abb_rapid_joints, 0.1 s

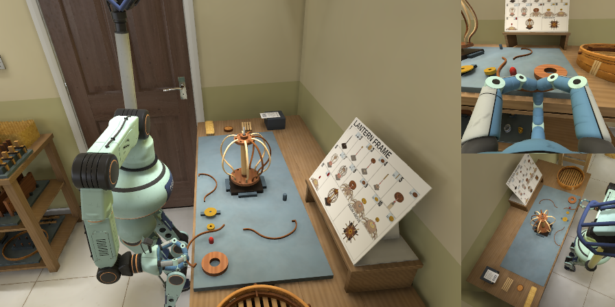R joints 93 79 100 82 96 -59, 184 -397 48, 100 9 1, 8 -86 -50, 4, tips 0 -9 131, 7 2 131, -12 7 132. Torso joints 307. Base. Camera 310 -1094 851, 4 85 -52, 100 -7 -5
MoveAbsJ [93.1,79.1,99.7,81.9,95.9,-59.4], vmax, fine, tool0;
g_MoveTo 4.3;
Set_thumb [0.0,-9.4,131.0];
Set_index [6.6,1.6,130.8];
Set_middle [-12.3,7.2,132.4];
Set_torso [307.1];
Set_base [0.0,0.0,0.0];

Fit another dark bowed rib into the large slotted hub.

MoveAbsJ [91.4,73.0,105.9,81.6,94.4,-61.3], vmax, fine, tool0;
g_MoveTo 0.0;
Set_thumb [0.0,-5.6,129.1];
Set_index [-1.0,0.0,125.9];
Set_middle [-3.1,2.1,126.7];
Set_base [-0.1,0.0,0.0];
